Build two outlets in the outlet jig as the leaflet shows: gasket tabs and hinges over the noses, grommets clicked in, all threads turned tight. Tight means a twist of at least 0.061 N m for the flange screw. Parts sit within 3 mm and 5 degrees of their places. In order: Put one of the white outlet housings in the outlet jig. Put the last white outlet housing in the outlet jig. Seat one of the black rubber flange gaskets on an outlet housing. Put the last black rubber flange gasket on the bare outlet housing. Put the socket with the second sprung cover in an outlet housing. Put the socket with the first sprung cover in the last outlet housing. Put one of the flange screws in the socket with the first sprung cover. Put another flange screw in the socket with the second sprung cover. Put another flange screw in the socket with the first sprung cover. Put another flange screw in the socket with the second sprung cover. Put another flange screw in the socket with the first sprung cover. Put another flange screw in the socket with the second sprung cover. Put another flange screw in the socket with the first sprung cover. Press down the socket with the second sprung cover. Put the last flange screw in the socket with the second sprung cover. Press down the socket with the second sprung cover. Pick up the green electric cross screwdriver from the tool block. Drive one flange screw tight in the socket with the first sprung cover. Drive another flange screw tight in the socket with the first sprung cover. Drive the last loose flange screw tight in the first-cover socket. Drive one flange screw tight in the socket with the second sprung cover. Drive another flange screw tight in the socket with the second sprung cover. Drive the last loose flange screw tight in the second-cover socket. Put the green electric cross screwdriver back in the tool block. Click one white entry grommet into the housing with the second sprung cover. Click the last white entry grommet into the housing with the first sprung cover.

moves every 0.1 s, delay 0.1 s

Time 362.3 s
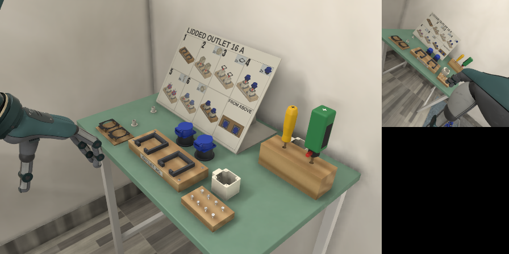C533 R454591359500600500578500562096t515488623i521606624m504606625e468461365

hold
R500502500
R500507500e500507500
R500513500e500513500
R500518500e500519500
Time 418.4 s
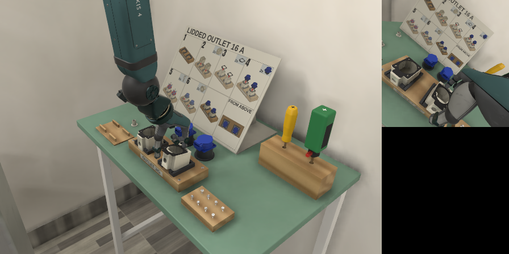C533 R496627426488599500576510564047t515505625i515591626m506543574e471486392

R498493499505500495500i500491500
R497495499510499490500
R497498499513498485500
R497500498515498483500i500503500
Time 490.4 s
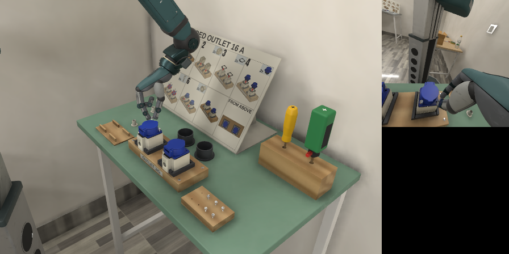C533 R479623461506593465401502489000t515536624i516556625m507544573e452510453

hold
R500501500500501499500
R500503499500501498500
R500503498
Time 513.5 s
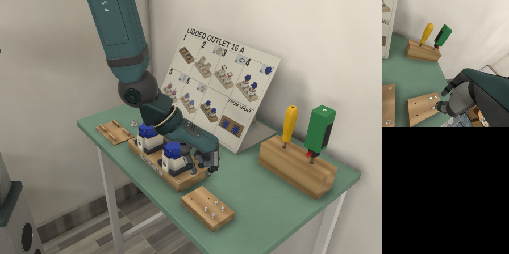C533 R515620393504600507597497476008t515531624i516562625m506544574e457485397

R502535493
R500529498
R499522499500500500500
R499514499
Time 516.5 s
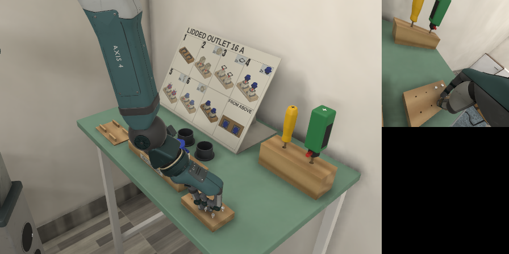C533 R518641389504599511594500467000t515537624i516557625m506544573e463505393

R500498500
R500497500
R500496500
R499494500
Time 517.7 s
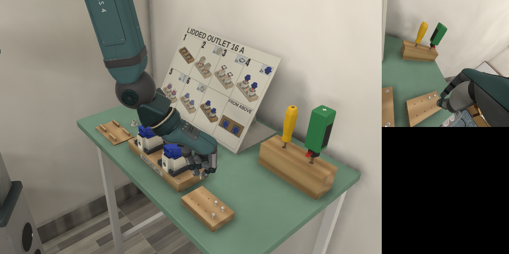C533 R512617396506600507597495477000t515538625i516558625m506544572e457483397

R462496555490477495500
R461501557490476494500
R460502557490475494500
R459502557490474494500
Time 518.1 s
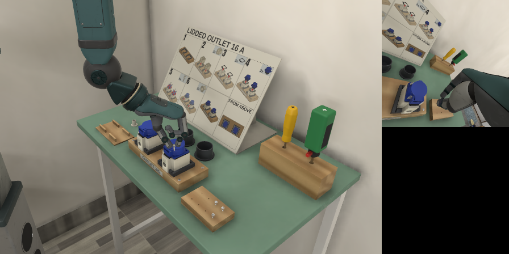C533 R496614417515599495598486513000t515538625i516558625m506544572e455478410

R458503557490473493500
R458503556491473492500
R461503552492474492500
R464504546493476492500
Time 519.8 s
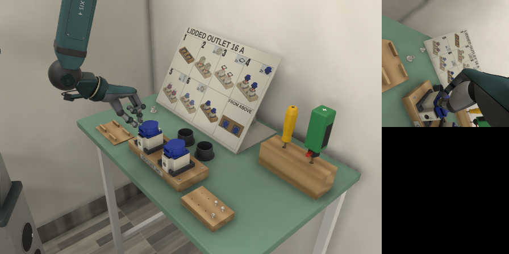C533 R469624453542590487560483578000t515538625i516558625m506544572e452494445

R501502499
R501502499
R501502500
R501502500
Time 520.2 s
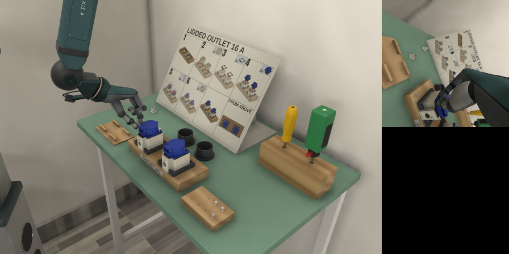C533 R470625453541590485560485579000t515538625i516558625m506544572e452494445

hold
hold
hold
hold
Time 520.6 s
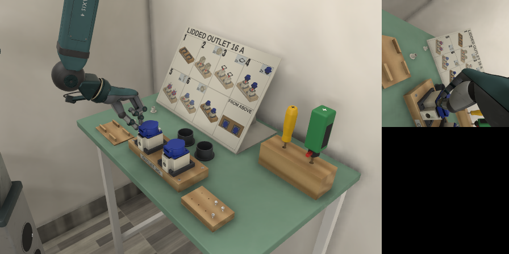C533 R470625453541590485560485579000t515538625i516558625m506544572e453495445

Rt500501500i500499500
R500500499t501500500i500500501
Rt500498500i500502500
Rt500496500i500503500
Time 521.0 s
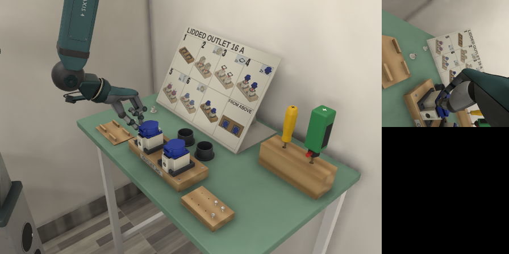C533 R470625453541590485560485579000t515537625i516558626m506544572e453495445

hold
Rt500497500m500500501
Ri500501500
Rm500500501
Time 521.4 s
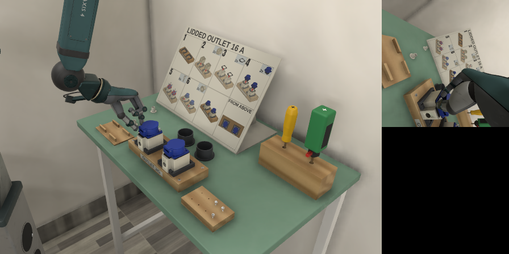C533 R470625453541590485560485579004t515533625i516561626m506544573e453495445

R499501501m500500501
R498502501
R498502502
hold
R499500501
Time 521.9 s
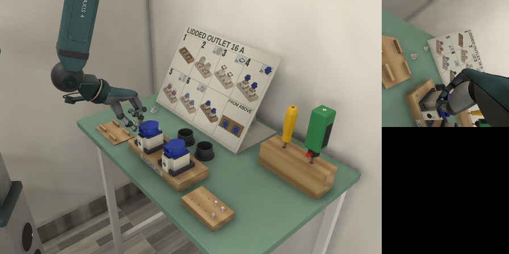C533 R470626453541590486559485579004t515533625i516561626m506544574e453495446

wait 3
Rt500506500i500494500
hold
Rt500506500i501493500
Rt500506499i501494499
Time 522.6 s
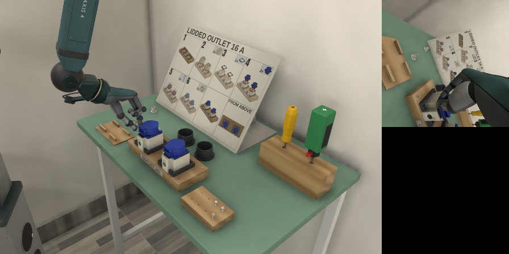C533 R469626453541590486559485579000t515537625i516557626m506544574e453496446

Rt500502499i501497499
R500500501500500500500t500502499i500497499m500500499
hold
R501499499
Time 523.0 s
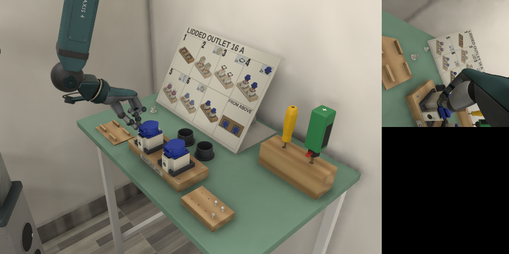C533 R469626454541590486559485579000t515540624i517553626m506544574e452496446

R502499499
R502500499m500499499
R502500499
Rm500500499
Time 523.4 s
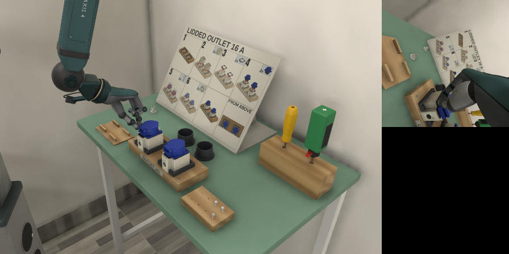C533 R470626453541590486560485579000t515540624i516553626m506544573e453495446

hold
R500500500500500500500
hold
R497493502500499500500t500501500i500499500
R492482506501498500500t500496500i500504500m500500501
R502478502504505504500t500492500i499508500m500500502
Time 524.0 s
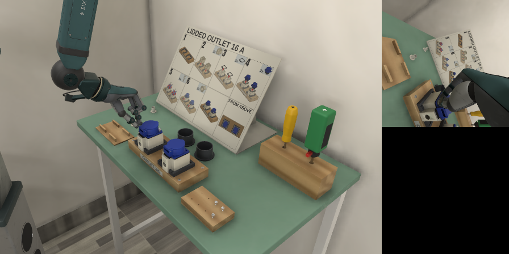C533 R469623454542590486559485580000t515540624i516553626m506544572e452494446

R527482488508518511500t500491500i499511500
R544489477510526516500i499508500
R548495474511528516500
R544497476510525513500
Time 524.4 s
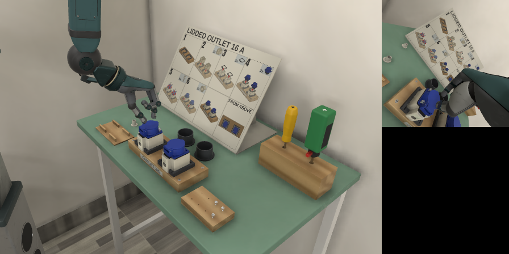C533 R481617449521597489581489558007t515531624i516562626m506544574e450481437

R538498479508521511500
R531499482507517508500
R523500485505513506500
R515500490503508504500
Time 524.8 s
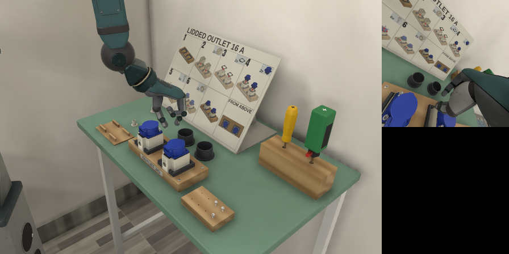C533 R496617441503600497595498530008t515531624i516563626m506544574e452478427

hold
R501499498500501500500
hold
hold
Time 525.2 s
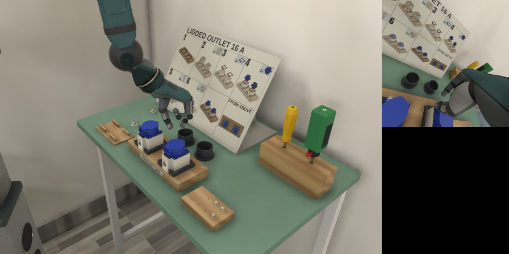C533 R499617440500600499597500525008t515531624i516563626m506544574e453478425

R499500501 B498500502
B493500512
R500500500 B486500526
R500500499 B478499539
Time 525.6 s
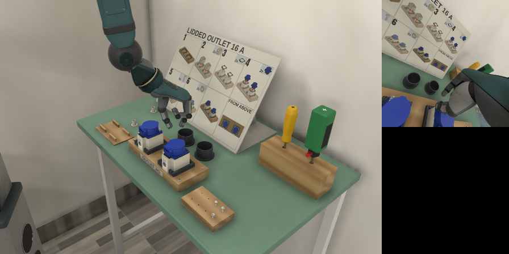C533 R498617441501600499596500528008t515531624i516563626m506544574e452478425

B472499550
R499500500 B467498559
R500500501500500500500 B463498567
B460497571
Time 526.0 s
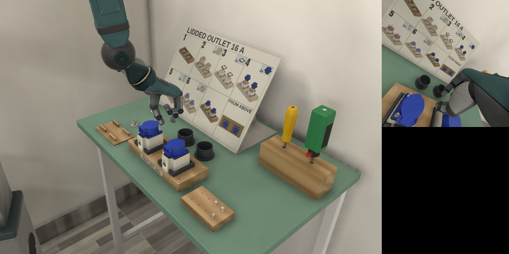C533 R491617446501600499590500543008t515531624i516563626m506544574e449478423

B458497574
B458497573
R500500500 B460497570
B463498565
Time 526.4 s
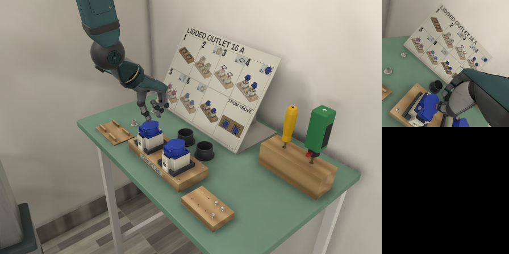C533 R481617452501600499578500562008t515531624i516563626m506544574e445478420

B467498557
B473498548
B479499537
B486499522
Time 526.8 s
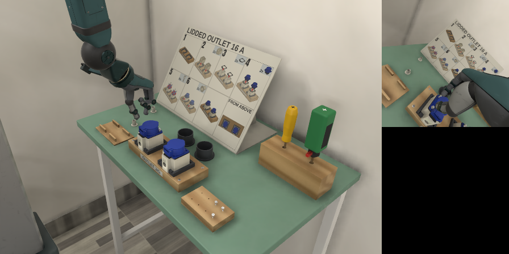C533 R473617454501600499567500574008t515531624i516563626m506544574e443478417

R500500500 B493499510
B493499497
B483500483
R501500499 B468500469
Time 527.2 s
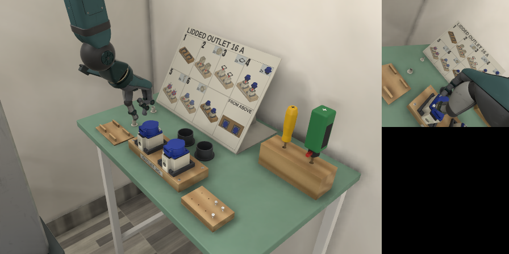C533 R473617452501600499565500576008t515531624i516563626m506544574e444478415

R503500497 B455501457
B447502449
R500500500 B443503445
B444503447
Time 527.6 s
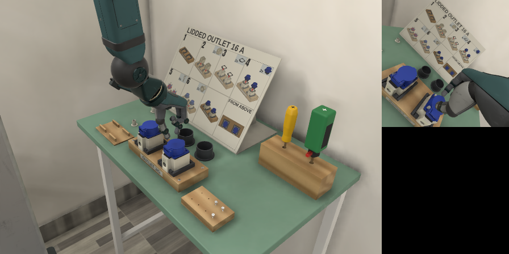C533 R500617426501600499575500566008t515531624i516563626m506544574e463478396

R500499499 B450502453
B459502462
B472501473
R499500502 B487501488
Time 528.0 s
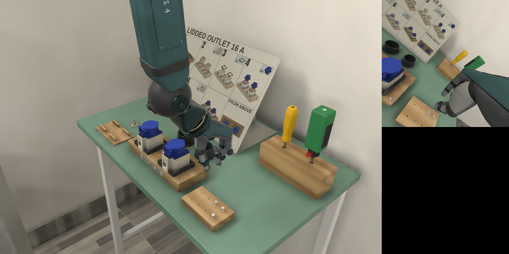C533 R523617397501600499583500556008t515531624i516563626m506544574e483478370

R498500502
hold
R500500500
hold
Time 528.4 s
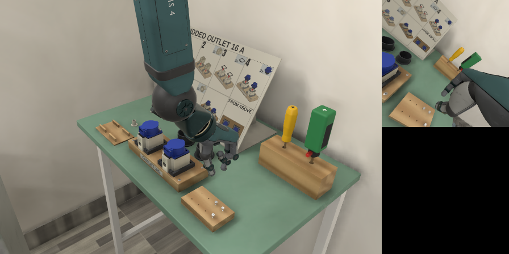C533 R524617395501600499584500555008t515531624i516563626m506544574e485478366

hold
hold
hold
hold
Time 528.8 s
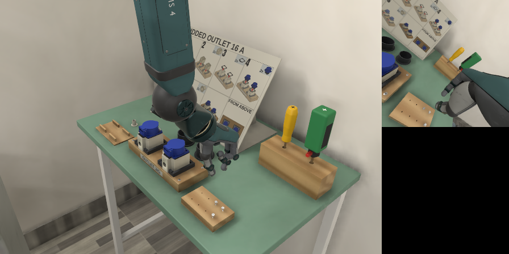C533 R524617395501600499583500555008t515531624i516563626m506544574e485478366

R489500509500497500500t500501500i500499500 B500500500
R477501520500494500500t500504499i500495499
R467502529500491500500t500501500i500499500
R461502535500488500500
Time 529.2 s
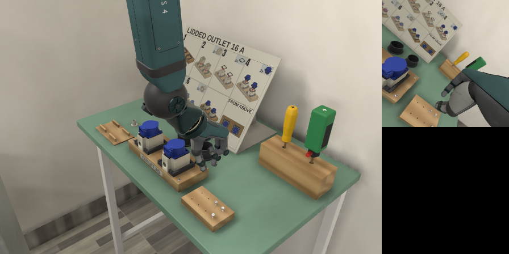C533 R517617400501600499580500560005t515532624i516560625m506544574e483478369

R457502538500487500500
R456502538501487501500
R459502536501489501500
R464502532501490501500
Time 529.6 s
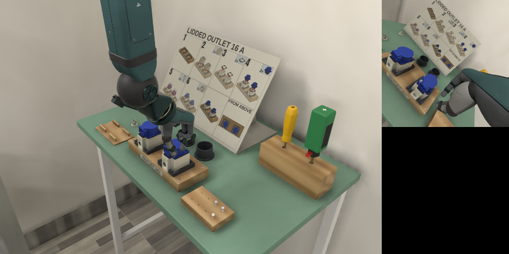C533 R499618415501600499567500575006t515532624i516561625m506544574e474478380

R471504526501491500500
R477507520500493500500
R485511512500496501500
R493513506
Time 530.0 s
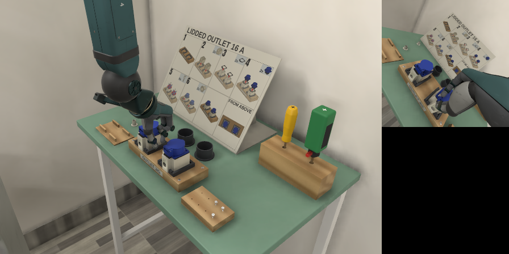C533 R488621425501600500557500582006t515532624i516561625m506544574e467480388

R498509502
hold
hold
hold
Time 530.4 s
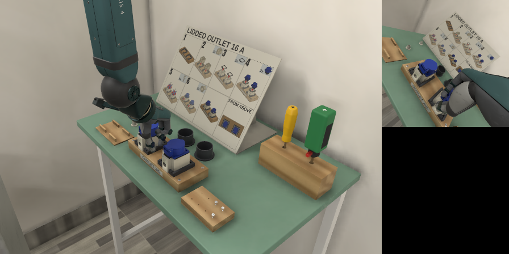C533 R487624426500600500557500582006t515532624i516561625m506544574e466484390

R501500498
R503500496500501500500
R503500495
R502500496500501500500
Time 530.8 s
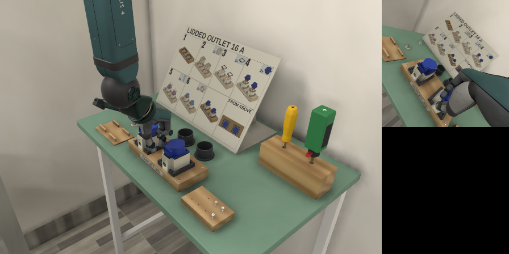C533 R487624425500600500558500582006t515532624i516561625m506544574e467484389

hold
hold
hold
R501487501i500501500
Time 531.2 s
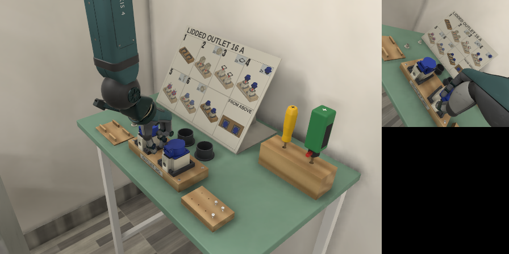C533 R488624424500600500558500581006t515532624i516561625m506544574e467484389

R504477499500500499500
R519482485499503498500
R536492469498507497500
R546498460497508497500
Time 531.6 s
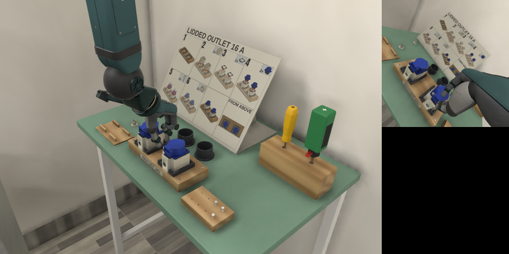C533 R494617420502600499561499579006t515532624i516562625m506544574e468478385

R549500457497509496500
R549503457497509496500
R546509459496508497500
R537521467497506497500
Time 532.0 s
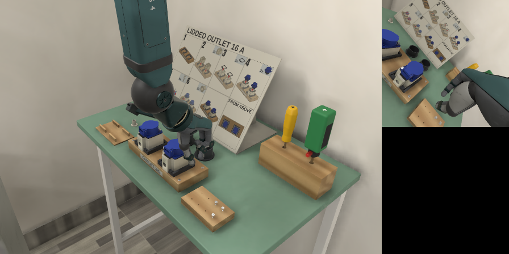C533 R515618402507600494571499571006t515532624i516562625m506544574e479478374

R524533478498504498500
R512536488
R504533495
R501527498
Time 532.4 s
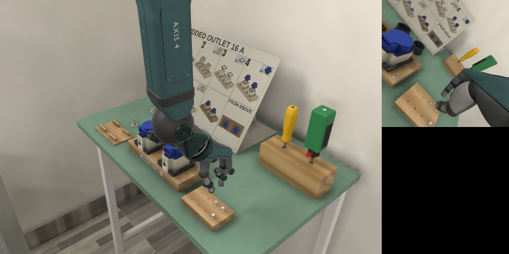C533 R524631395508599491574500567006t515532624i516562625m506544574e489490370

R501520499
R500511500
hold
hold
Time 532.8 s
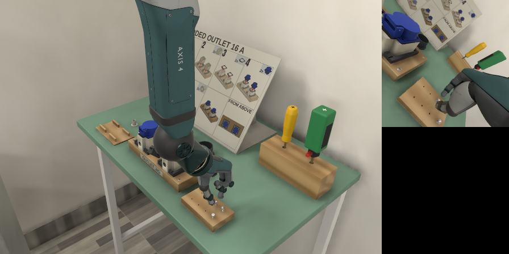C533 R524639395508599491574500567006t515532624i516562625m506544574e492498371

hold
R500503499
R500506500
R500506500
R500504500
